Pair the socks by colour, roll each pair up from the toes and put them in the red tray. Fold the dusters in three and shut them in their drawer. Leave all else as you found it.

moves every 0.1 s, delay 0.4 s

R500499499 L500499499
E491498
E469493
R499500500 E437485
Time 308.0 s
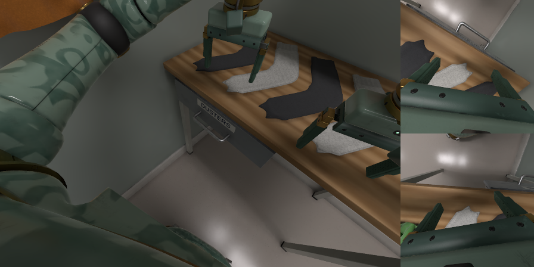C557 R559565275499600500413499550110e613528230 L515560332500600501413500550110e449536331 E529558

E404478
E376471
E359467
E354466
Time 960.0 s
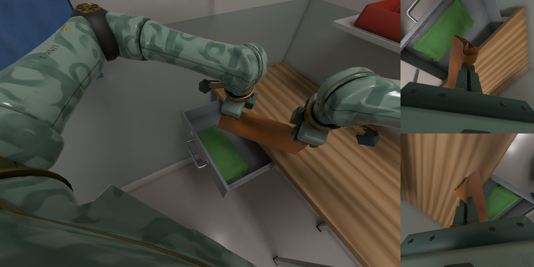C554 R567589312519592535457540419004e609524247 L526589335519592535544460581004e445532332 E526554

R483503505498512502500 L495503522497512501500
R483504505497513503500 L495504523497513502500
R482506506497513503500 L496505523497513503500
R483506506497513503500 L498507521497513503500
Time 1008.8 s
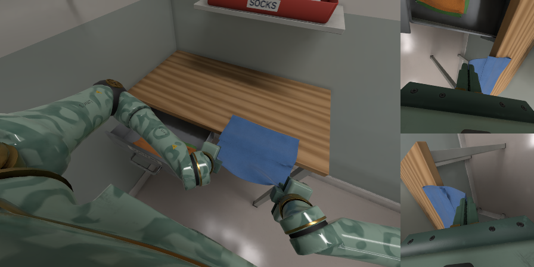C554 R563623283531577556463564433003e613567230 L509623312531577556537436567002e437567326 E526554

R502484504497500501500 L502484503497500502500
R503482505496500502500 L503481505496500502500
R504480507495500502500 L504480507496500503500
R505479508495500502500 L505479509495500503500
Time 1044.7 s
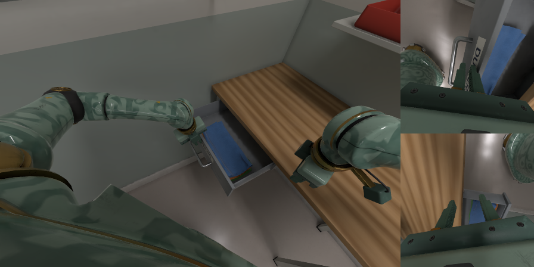C554 R565598286515598515429521433050e616537239 L496637336527595513586470541010e412568319 E526554

L525500513502500495500
L525500513502500495500
L525500512503500496500
L524501512503500496500
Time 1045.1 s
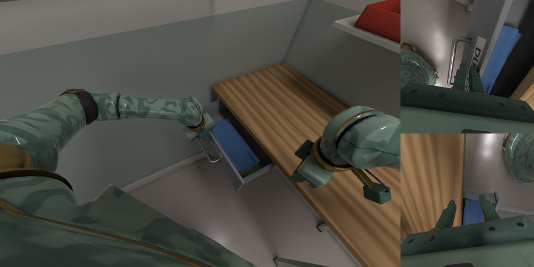C554 R565598286515598515429521433050e616537239 L506637341531594515584465541010e419571321 E526554

L523501511502500496500
L521500510502500496500
L520500509502500496500
L518500509
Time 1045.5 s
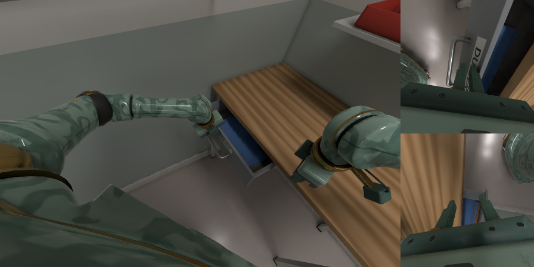C554 R565598286515598515429521433050e616537239 L517637346537591518582459539010e427573321 E526554

L516500508501500497500
L513500506
L511500505502500498500
L509499504
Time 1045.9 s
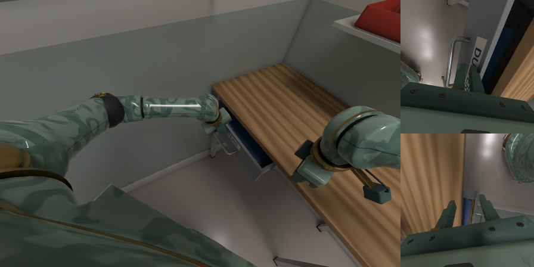C554 R565598286515598515429521433050e616537239 L525638350541589520580454539010e434575321 E526554

L507499503501500498500
L504499502
L502499501
L501499500
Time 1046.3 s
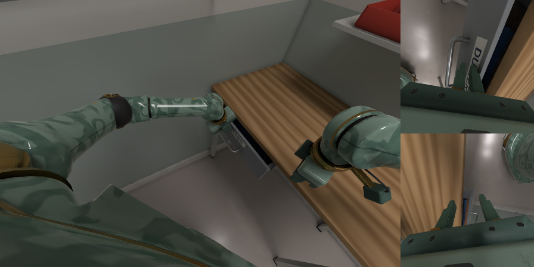C554 R565598286515598515429521433050e616537238 L530638353543587522579451538010e438575321 E526554

hold
L501499500
L503499501501500499500
L505499502501500498500
L506499502501500497500
L505499502
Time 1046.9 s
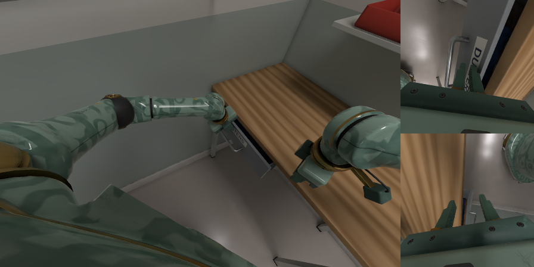C554 R565598286515598515429521433050e616537238 L531638353544587522578451538010e439575321 E526554

L505499502501500498500
L505499502501500498500
L505499502501500498500
L504499502501500498500
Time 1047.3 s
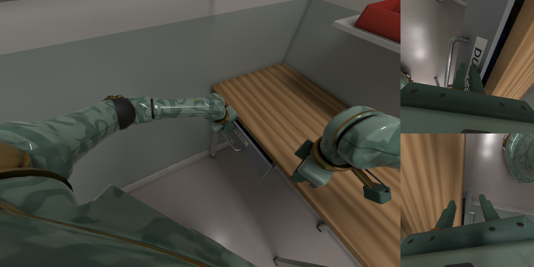C554 R565598286515598515429521433050e616537238 L533638354547585523577448537010e440576321 E526554

L505499502501500497500
L505499502
L505499502501500498500
L504499502502500498500
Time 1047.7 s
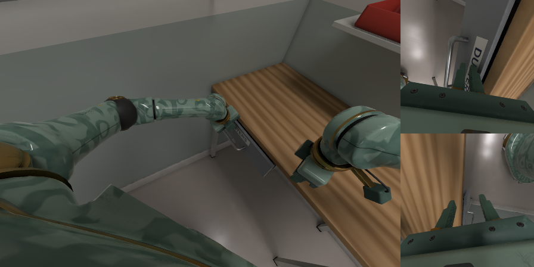C554 R565598286515598515429521433050e616537238 L535638355549584524576446537010e441577320 E526554

L504499502
L504499502
L500500500500500500500
hold
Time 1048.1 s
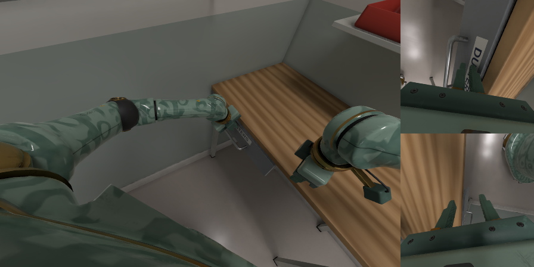C554 R565598286515598515429521433050e616537238 L537638356551582525574443536009e441577320 E526554

hold
hold
hold
hold
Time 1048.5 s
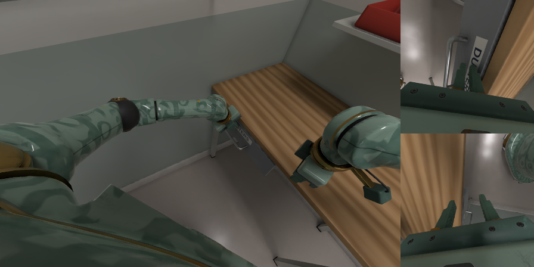C554 R565598286515598515429521433050e616537238 L537638356551582525574443536009e441577320 E526554

L500499500500500499503
L496498498500500500500
L492496496500500501504
L484495492499500502500
L479493489498500503505
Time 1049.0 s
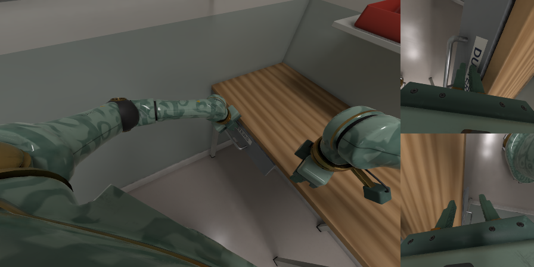C554 R565598286515598515429521433050e616537238 L536638356551582525574443536012e441577320 E526554

L476490487497500504500
L476487486497500505506
L476484486497500506500
L476481487497500506506
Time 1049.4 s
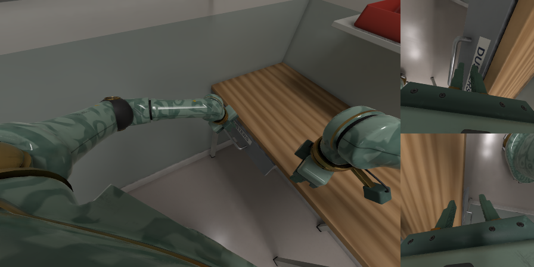C554 R565598286515598515429521433050e616537238 L531636353549584524575445537021e435576321 E526554

L477479487497500506500
L479479487497501507506
L481478488497501507500
L483477488496500506505
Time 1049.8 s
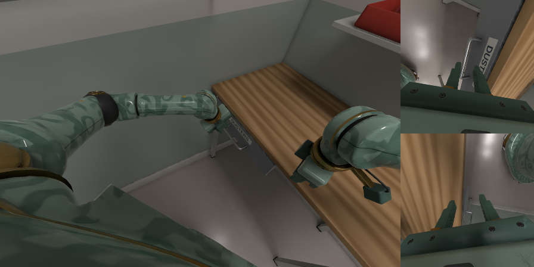C554 R565598286515598515429521433050e616537238 L521629348543588521579452539033e427571322 E526554

L484476488496500506500
L485475487497500506504
L487476488497500506500
L489478489497500506500
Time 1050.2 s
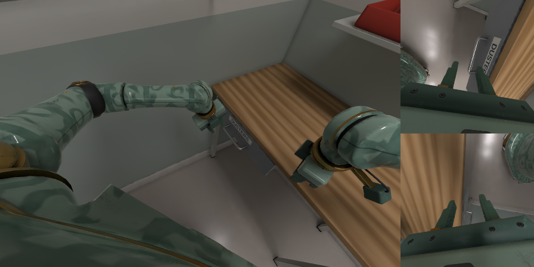C554 R565598286515598515429521433050e616537238 L513620343535592517583461540044e422565324 E526554

L493482492
L496487494498500503500
L497492496
L499497498500500501503
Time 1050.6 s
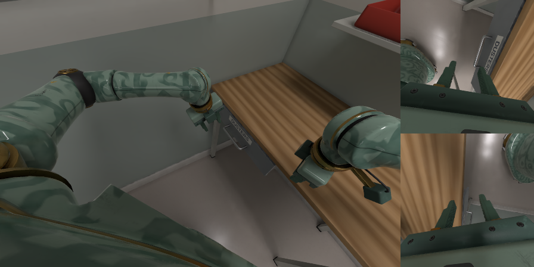C554 R565598286515598515429521433050e616537238 L507610338528595514585469542048e420558326 E526554

hold
hold
hold
hold
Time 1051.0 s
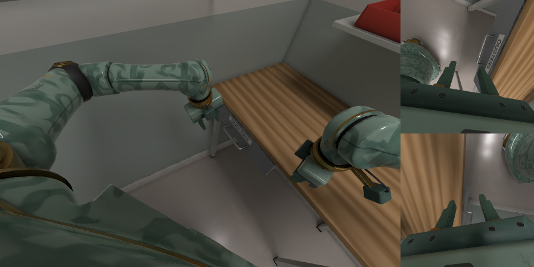C554 R565598286515598515429521433050e616537238 L506607336526596513586471542051e420556327 E526554

E492496
E470483
E437465
E403446
E377431
E363424
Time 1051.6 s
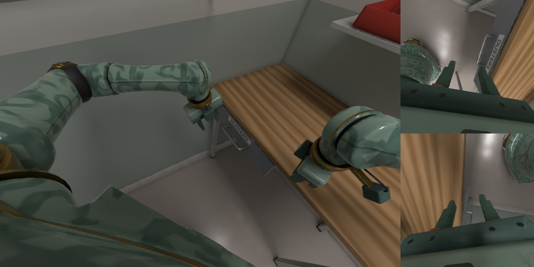C553 R563598288515598515431521430050e616538242 L503607336525596514585471545051e417556324 E524553

E365425
E382434
E412451
E448471
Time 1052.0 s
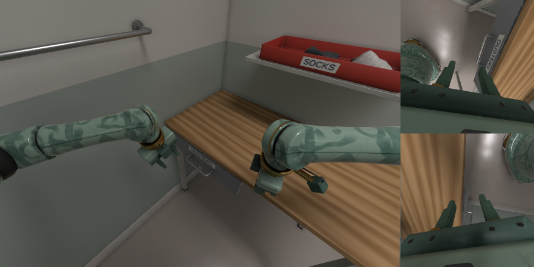C538 R530604309506598520470521407050e597544291 L454613325516596523556471578051e383562276 E498539

hold
hold
hold
hold
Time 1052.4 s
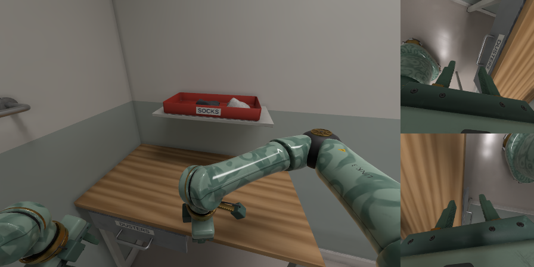C525 R492611314497598521511521403050e560550326 L416619297505596528518471594051e372568223 E473525

hold
hold
hold
hold
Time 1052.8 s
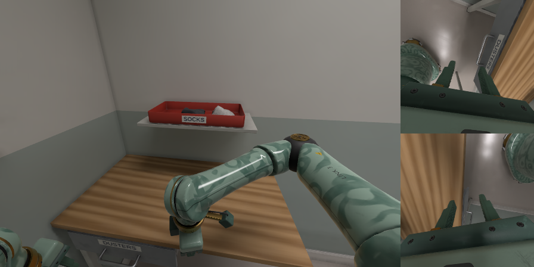C524 R489611314497598521514521403050e557550328 L414620295504596528515471595051e372568219 E471524

hold
hold
hold
hold
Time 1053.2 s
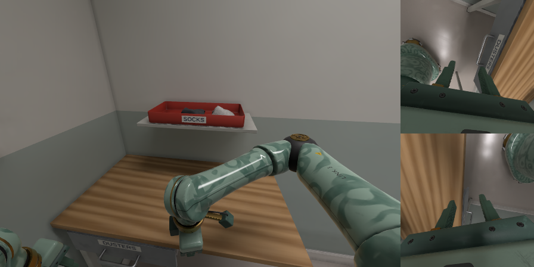C524 R489611314497598521514521403050e557550328 L414620295504596528515471595051e372568219 E471524

hold
hold
hold
hold
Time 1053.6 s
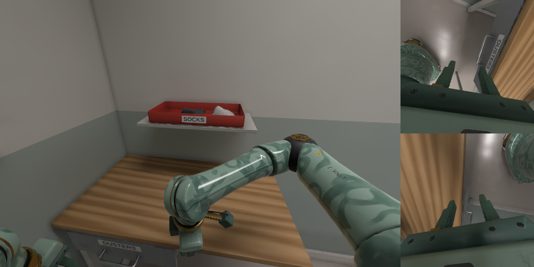C524 R489611314497598521514521403050e557550328 L414620295504596528515471595051e372568219 E471524

done
